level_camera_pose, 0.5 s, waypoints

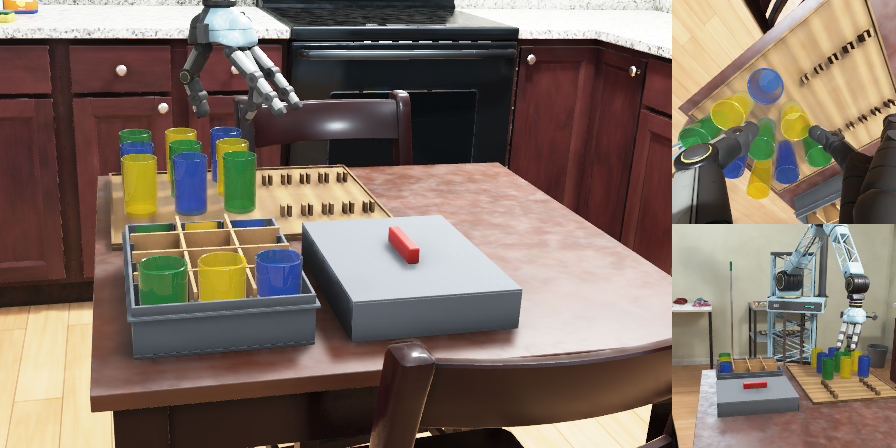R -186 330 1532, 4 100 -2, 91 -4 -41, 67, tips 0 -46 175, 30 124 157, 0 44 178, -30 125 157. Camera 1247, 1 33 94, 100 -3 0
R454582633504600498591496459067t500500500i500500500m500500500r500500500

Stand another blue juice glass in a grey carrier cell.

R452589648504600499592496460068t500499500i500499501
